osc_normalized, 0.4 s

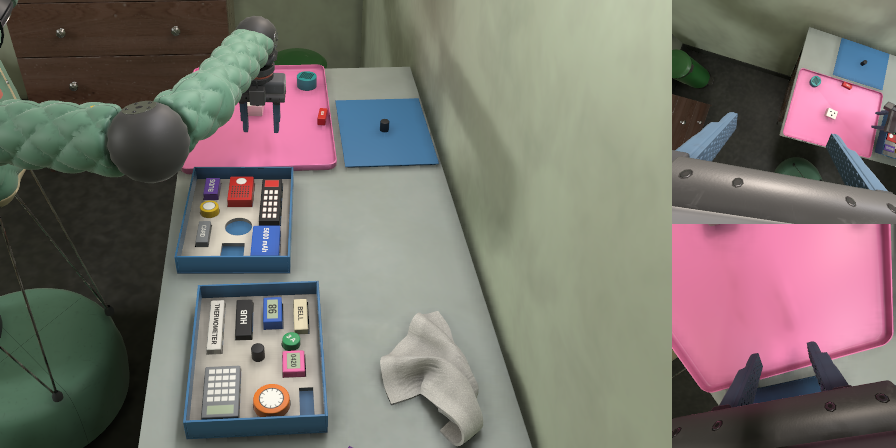R 701 -65 82, 0 0 -100, 99 -15 0, 56. L 584 387 478, 43 0 -90, 0 -100 0, 110. Base. Camera 660 -1447 966, 12 75 -65, 99 -14 2

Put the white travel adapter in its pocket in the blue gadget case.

[-0.022, 0.685, -0.005, -0.006, -0.001, -0.033, -0.03, 0.000, 0.000, 0.000, 0.000, 0.000, 0.000, -1.00, 0.000, 0.000, 0.000]
